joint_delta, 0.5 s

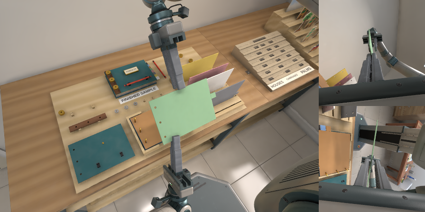R joints 99 2 -107 76 -36 93 -24, 461 76 283, -70 0 -72, -72 0 70, 18. L joints 19 42 -100 110 -123 -93 15, 347 138 169, 69 -26 67, -70 0 72, 2. Torso joints 790. Base. Camera 201 310 695, 45 -30 -84, -47 -88 6

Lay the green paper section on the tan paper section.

R547477467598361337572500 L481530496568663560513498 T501 B500500500
